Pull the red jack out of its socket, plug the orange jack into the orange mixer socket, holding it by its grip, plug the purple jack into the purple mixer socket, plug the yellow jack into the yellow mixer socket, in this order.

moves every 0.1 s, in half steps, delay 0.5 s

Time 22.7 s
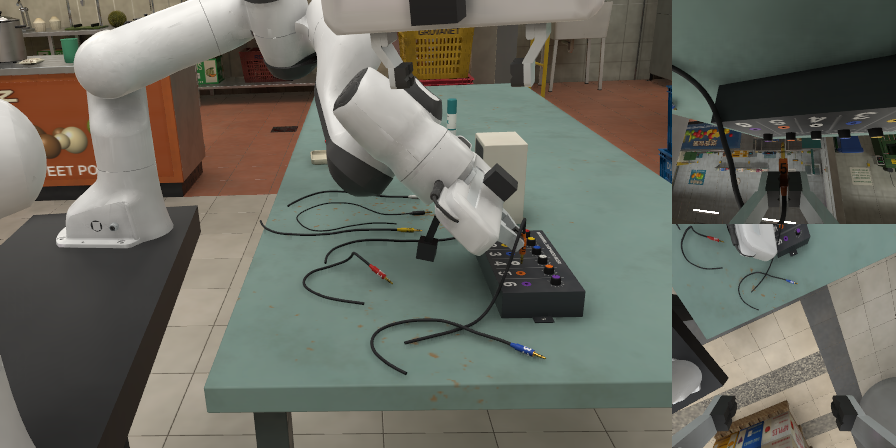C521 R520520375510599510590495456080e401459408 L553581438572566480528498596006e472517553

L500510500
L500508500
Le502510501
L500504500
L500504500
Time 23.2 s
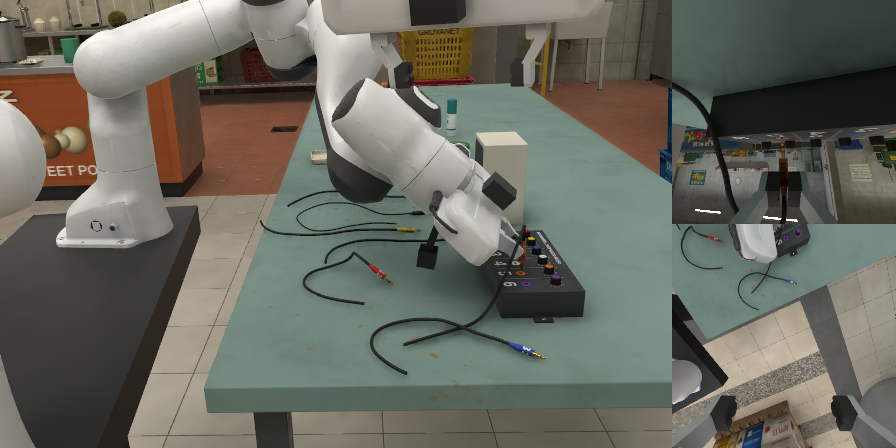C521 R520520375510599509590495456080e401459408 L553585439573565481528497596006e472518552

hold
hold
L500504500
L500506500
L500510500
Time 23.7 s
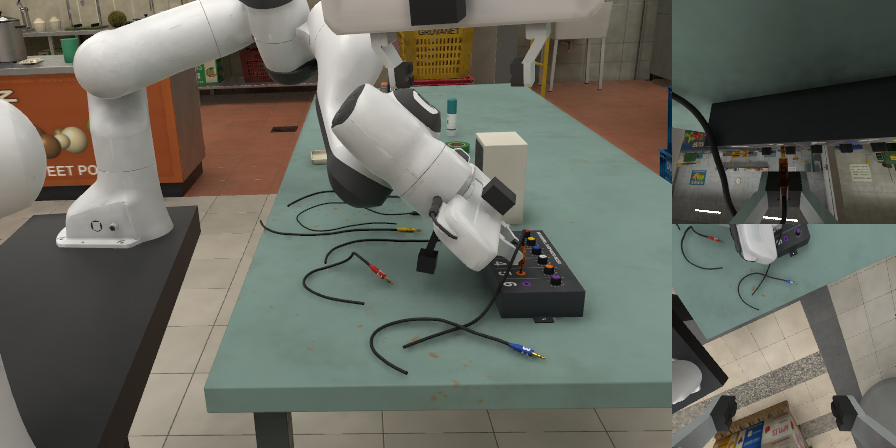C521 R520520375510599509590495456080e401459408 L553586439573565481528497596006e472520552

L500516500
L500520500
L500522500
L500524500
L499528502
L499528502
L502524501
hold
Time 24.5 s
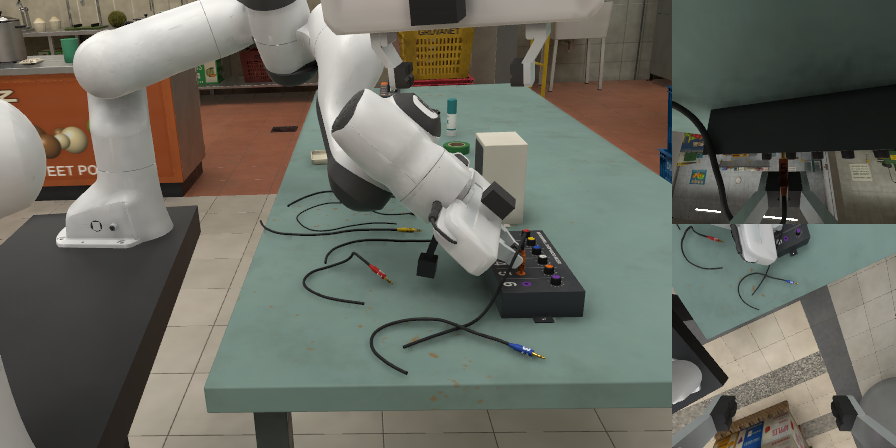C521 R520520375510599509590495456080e401459408 L553587439574565481528497596006e472521552

hold
L499514502
L499508502
L499504502
L500498500
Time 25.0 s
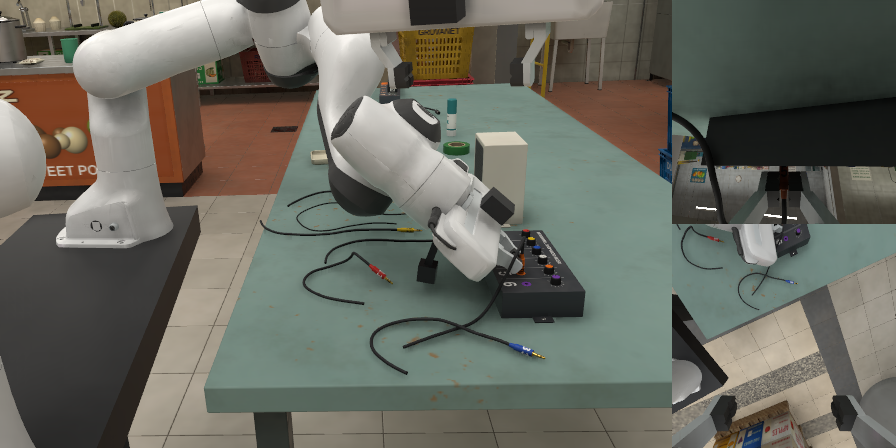C521 R520520375510599509590495456080e401459408 L553589439574564480528497596006e472521551

hold
hold
L500498500500500500511
hold
hold
hold
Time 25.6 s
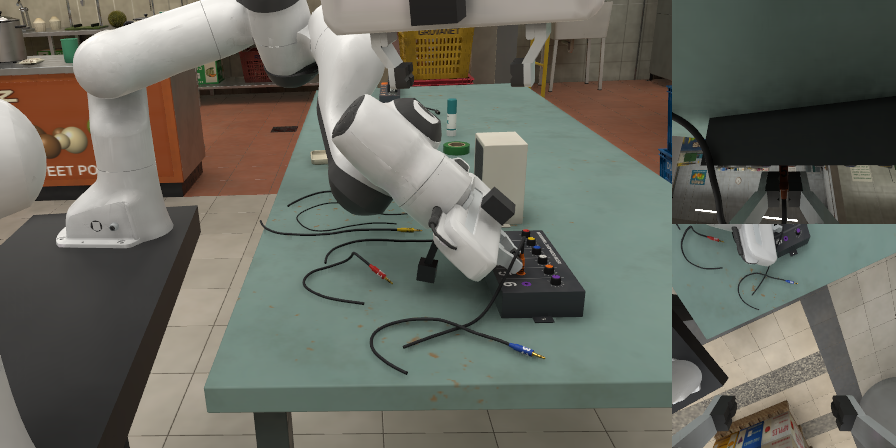C521 R520520375510599509590495456080e401459408 L553589439573565481528497596006e472521551

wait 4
L492496502
L483490506
L467482509502500501500
L458480513504502500500e494472527
L458478518511508497500
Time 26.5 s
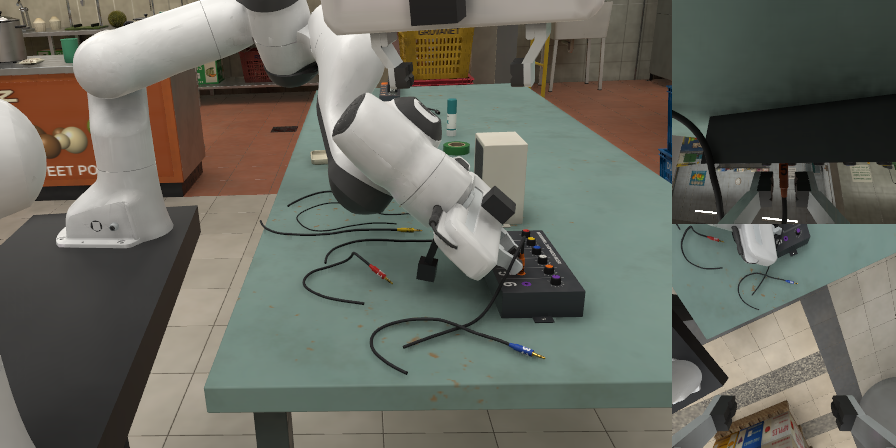C521 R520520375510599509590495456080e401459408 L553588439573565481528497596017e472521551

L465484526520514497506
L480494532532524495500
L495502538545534493500
L504508543554540493500
L504506546557542492500e487466507
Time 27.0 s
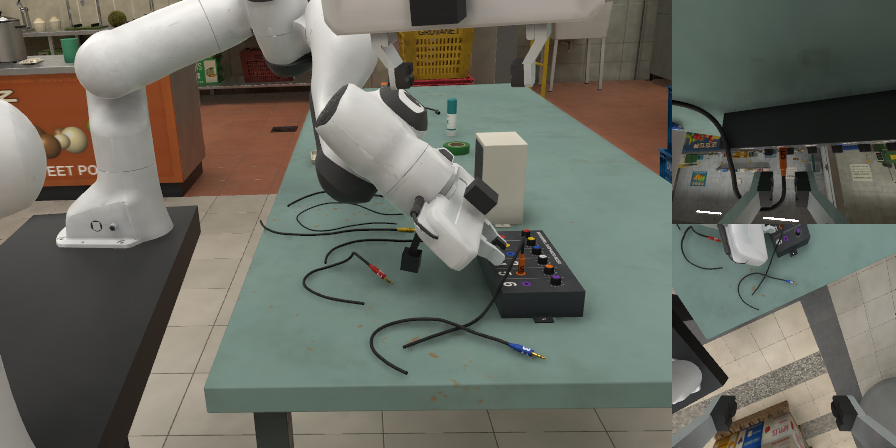C521 R520520375510599510590495456080e401459408 L545585441573565481530494595017e471514557

L506508547558544493500e486470508
L508508548557544495500e486468504
L505506544557544495500e486468501
L505508544557544495500
L507508545557544497500
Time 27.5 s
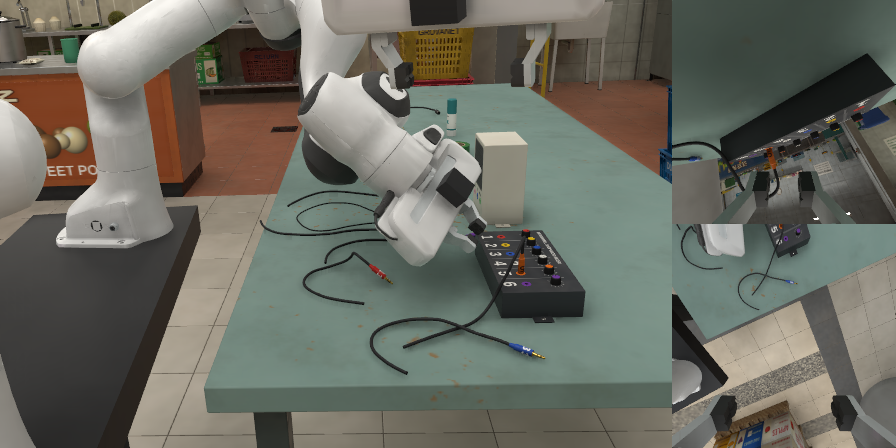C521 R520520375510599510590495456080e401459408 L542584451573567485554457573023e467503560

L506506542556546499500
L505506541556546499500
L506508542556546499500e488480500
L506506542555546500500e490482501
L507508545555544503500e488482500
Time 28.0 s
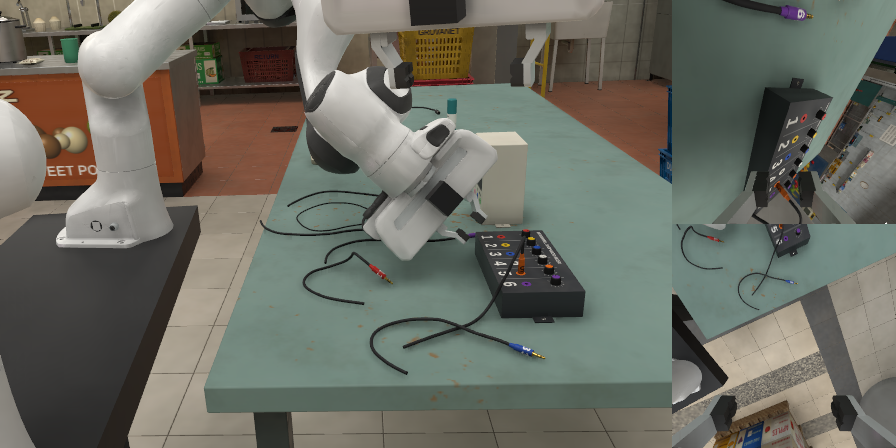C521 R520520375510599510590495456080e401459408 L544586464572569492569429511023e463494560

L505506541555546503500
L503508540555548503500
L506508542553548504500
L506508538550546505500
L505508532544538504500
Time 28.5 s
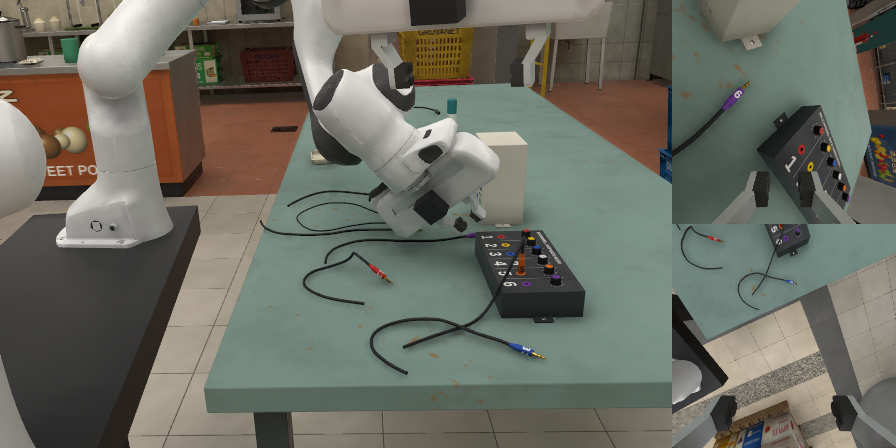C521 R520520375510599509590495456080e401459408 L545588476571571498557441443023e460488560

L502506526537530504500
L501504519525522505500
L502502513512512502500
L500502504506504501500
L500500500
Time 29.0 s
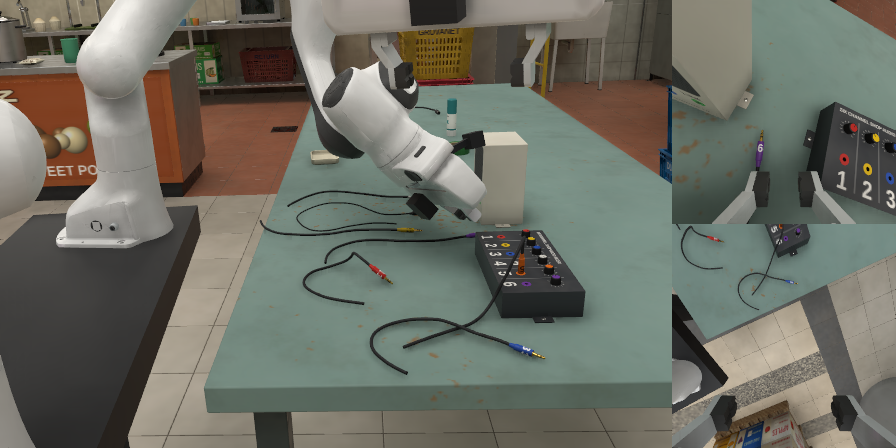C521 R520520375510599509590495456080e401459408 L547590488569573503519487403023e457484558

hold
hold
L500504500499500497500
L501506498498500495500e504508505
L503512499500500496500
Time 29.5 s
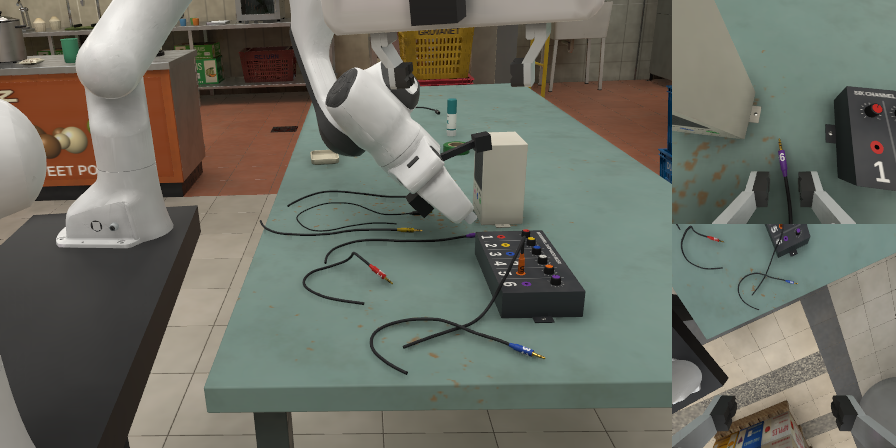C521 R520520375510599509590495456080e401459408 L547591491568573505507500400023e456483558

L506516501500500496500
L509522500
L510524503
L510522503
L506518501
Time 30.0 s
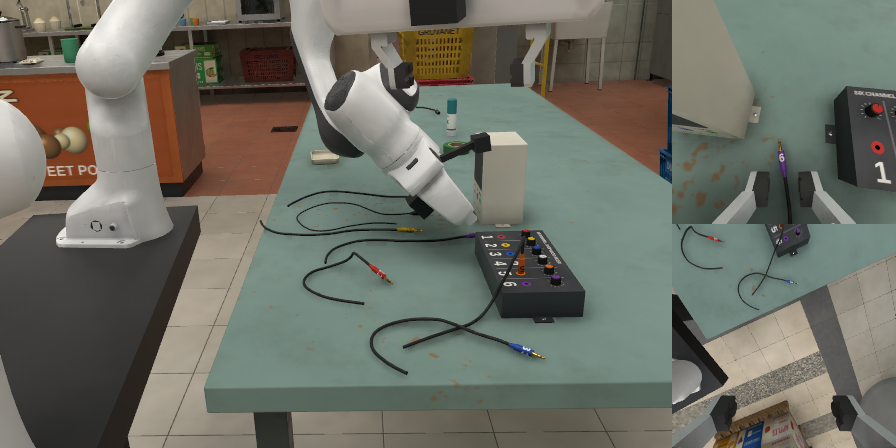C521 R520520375510599509590495456080e401459408 L547592490569572505508500400023e457484558

L504512500
L502506501
hold
L500502500
L500500500500500500476
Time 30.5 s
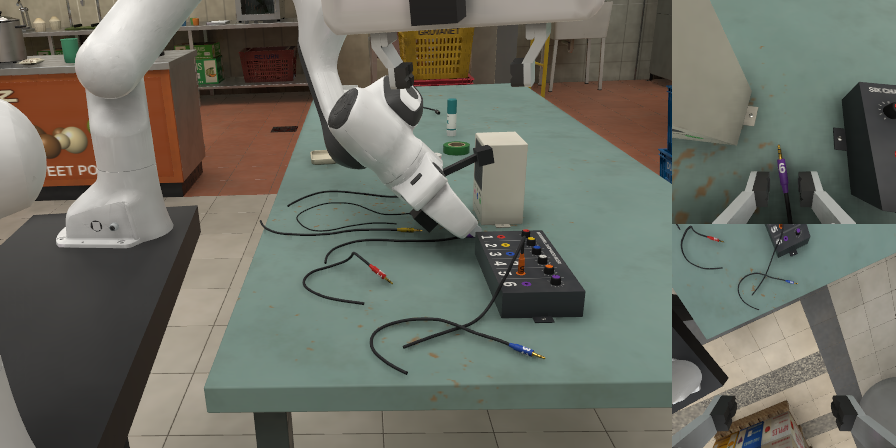C521 R520520375510599509590495456080e401459408 L549598491570571505508500400023e460489558

hold
hold
hold
hold
hold
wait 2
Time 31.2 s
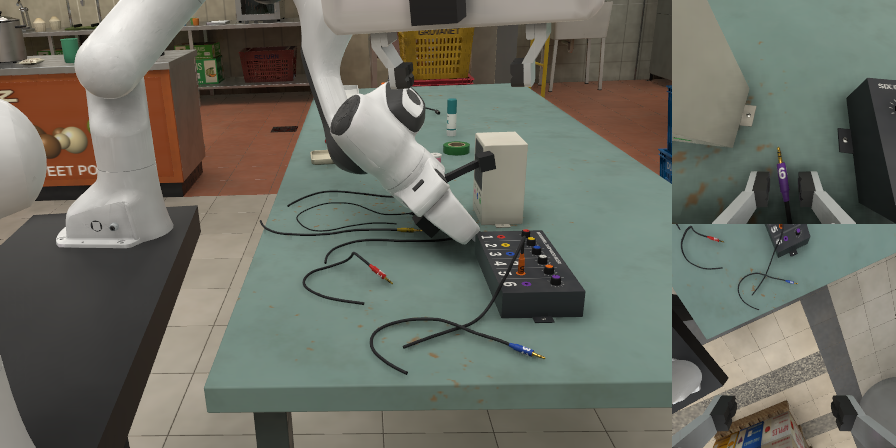C521 R520520375510599509590495456080e401459408 L550599491570571505508500400023e461490558

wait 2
L500490500
L500478500500498500500
L500454496496494500500
L501436487487488499500
L501416478475478500500e471464507
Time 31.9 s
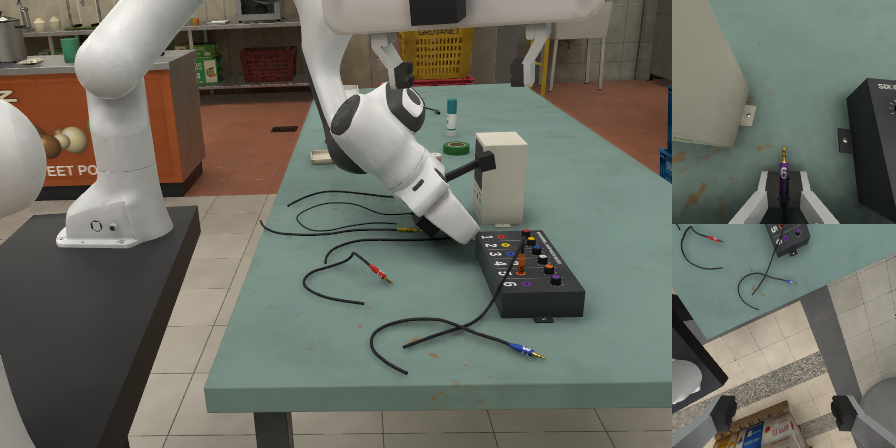C521 R520520375510599509590495456080e401459408 L550599491570571505508500400007e461490558

L500408468463466498500e471464507
L498416458452456496500
L499434449445450497500
L499460447442448498500
L498478446442448498500
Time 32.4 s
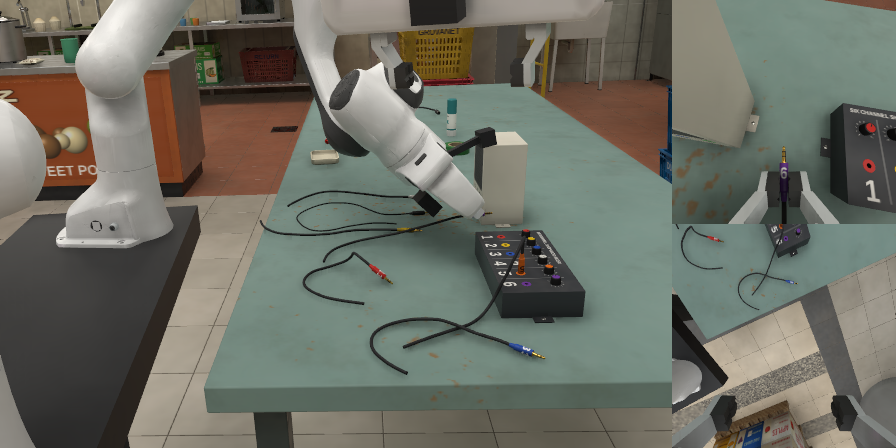C521 R520520375510599510590495456080e401459408 L550582488570571505522485404007e456482558

L497494443442446498500
L498500446442446498500e520524488
L496504445442446498500e522526489
L496504445441446499500
L496502441440448501500
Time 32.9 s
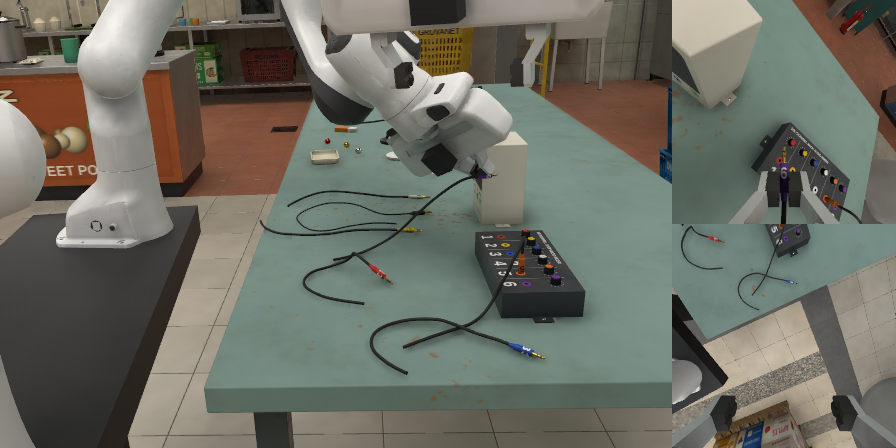C521 R520520375510599509590495456080e401459408 L549569475570571501557444440006e453479556

L497502443442448502500
L497504443442446502500
L496504441442446502500e519530478
L496502441442448502500e519532478
L498502442441448504500e515532476
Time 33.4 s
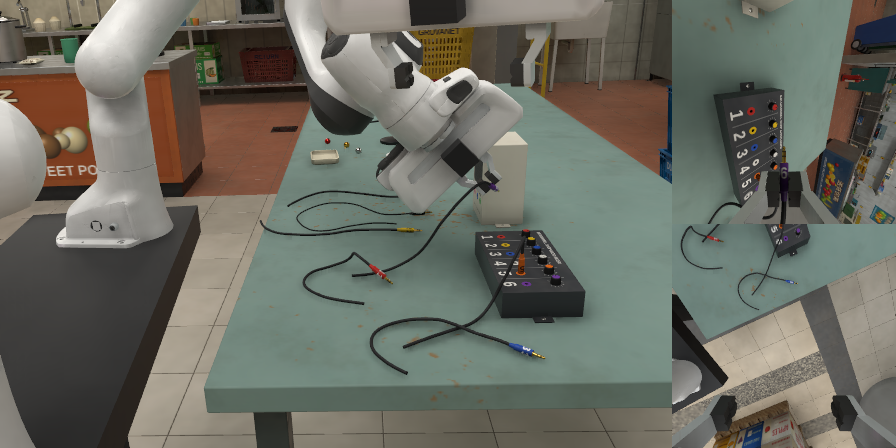C521 R520520375510599509590495456080e401459408 L548570459570571497571431515006e458486552

L498504442443448505500e515532474
L496508445445450504500e514532471
L497518455455460503500e512532475
L499530465467470502500
L500540479478482502500
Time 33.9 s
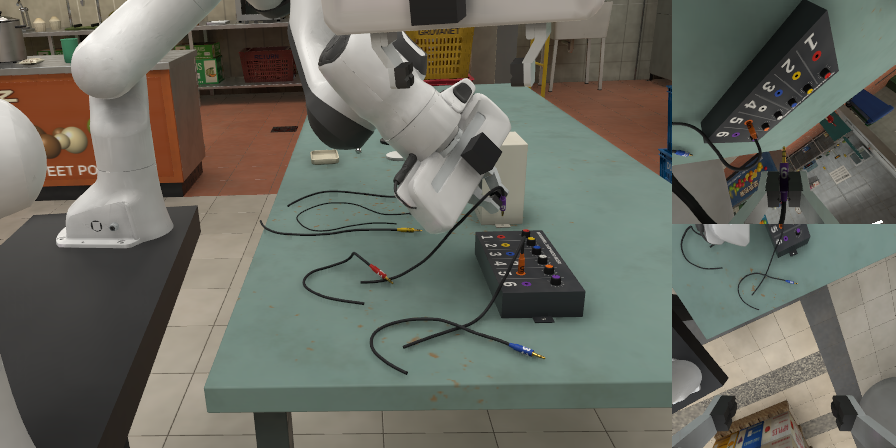C521 R520520375510599509590495456080e401459408 L548570442570571493542467584006e463494545

L498542487488490500500
L499532497
L499520497
hold
hold
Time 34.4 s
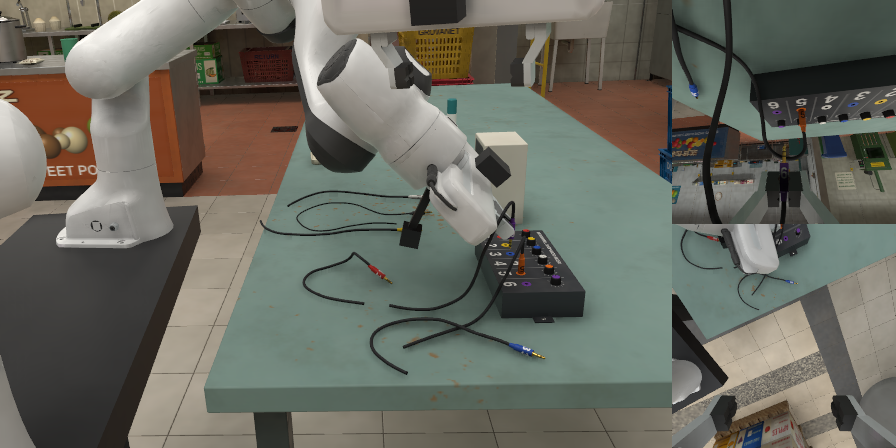C521 R520520375510599509590495456080e401459408 L547577432570571491514498599006e466503538

L499500502
hold
hold
L501502498
L503504499
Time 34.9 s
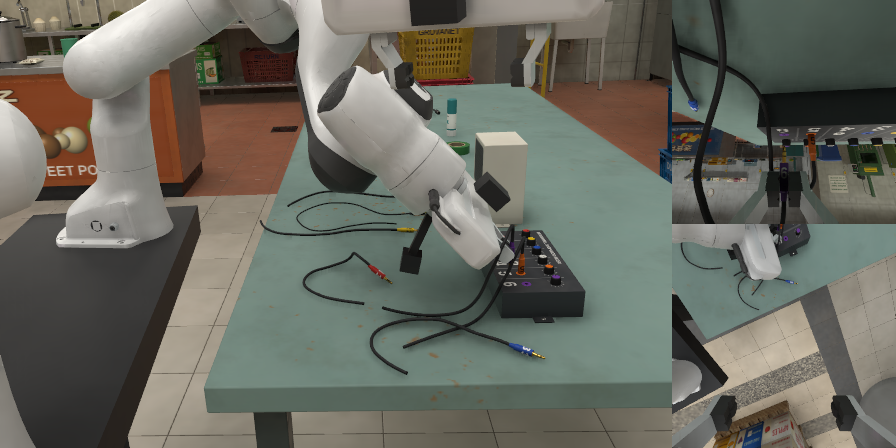C521 R520520375510599509590495456080e401459408 L547582432570571491513500599006e467506537

L507508499499500497500
L514510499497500496500
L517510498
L520504497
L515502497
L510502499
L504504500
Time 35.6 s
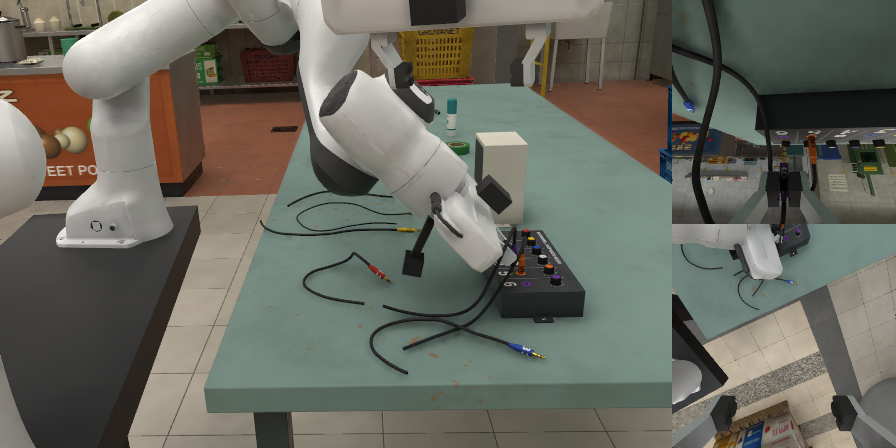C521 R520520375510599509590495456080e401459408 L549583431571570491513501599006e468507536

L503506499
L500510500
L502510501
L500508500
L500506500
